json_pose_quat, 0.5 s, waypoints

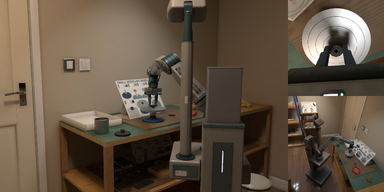R 509 387 121, 0 1 -100, 47 -88 -1, 32. Base. Camera -1281 129 419, 98 17 -13, 18 -98 0
{"arm": {"position": [0.509, 0.387, 0.121], "rotation": [0.004, -0.970, -0.245, -0.001], "gripper": 0.032}, "base": [0.000, 0.000, 0.000]}

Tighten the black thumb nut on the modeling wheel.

{"arm": {"position": [0.507, 0.386, 0.125], "rotation": [0.004, -0.944, -0.330, -0.001], "gripper": 0.047}, "base": [0.000, 0.000, 0.001]}
